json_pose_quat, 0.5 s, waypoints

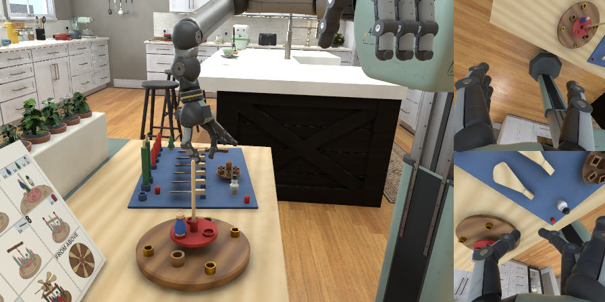R 484 -220 150, -17 21 -96, -87 -49 5, 30, tips 0 -25 145, 23 103 129, 0 23 147, -23 99 132. L 417 300 479, 0 0 -100, 0 -100 0, 126, tips 0 76 145, 23 -74 147, 0 -74 147, -23 -74 147. Base. Camera 683 680 493, -26 -90 -34, -96 27 3
{"right": {"position": [0.484, -0.220, 0.150], "rotation": [0.047, -0.854, 0.502, 0.129], "gripper": 0.030, "thumb": [0.000, -0.025, 0.145], "index": [0.023, 0.103, 0.129], "middle": [0.000, 0.023, 0.147], "ring": [-0.023, 0.099, 0.132]}, "left": {"position": [0.417, 0.300, 0.479], "rotation": [0.001, 1.000, 0.000, -0.002], "gripper": 0.126, "thumb": [0.000, 0.076, 0.145], "index": [0.023, -0.074, 0.147], "middle": [0.000, -0.074, 0.147], "ring": [-0.023, -0.074, 0.147]}, "base": [0.000, 0.000, 0.000]}

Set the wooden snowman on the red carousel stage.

{"right": {"position": [0.387, -0.257, 0.116], "rotation": [0.038, -0.823, 0.555, 0.112], "ring": [-0.023, 0.103, 0.128]}, "left": {"position": [0.418, 0.300, 0.479]}, "base": [0.000, 0.000, 0.001]}
